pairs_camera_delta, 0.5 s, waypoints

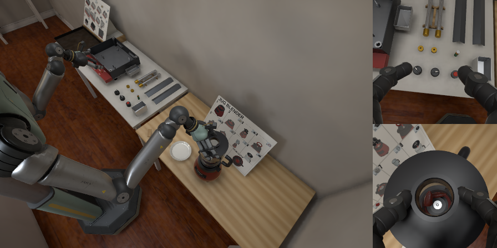R 125 80 860, 66 48 58, -13 83 -54, 49, tips 0 -35 144, 23 78 145, 0 32 146, -23 78 145. L -531 -358 1124, 46 -1 89, 72 59 -37, 53, tips 0 37 145, 23 -100 131, 0 -34 146, -23 -98 133. Base. Camera 1131, 0 -54 -84

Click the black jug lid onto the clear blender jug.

R: position x=-1 y=+7 z=+11 rotation rx=-0.1 ry=+0.0 rz=-0.2 grip=-15 thumb thumb_x=+0 thumb_y=+20 thumb_z=-5 index index_x=+0 index_y=+0 index_z=+0 middle middle_x=+0 middle_y=-30 middle_z=-10 ring ring_x=+0 ring_y=+0 ring_z=+0 | L: rotation rx=+0.2 ry=-0.1 rz=+0.3 grip=+1 thumb thumb_x=+0 thumb_y=+0 thumb_z=+0 index index_x=+0 index_y=-3 index_z=-3 middle middle_x=+0 middle_y=+0 middle_z=+0 ring ring_x=+0 ring_y=-4 ring_z=-4 | base forward=+0 left=+0 turn_left=+0.0
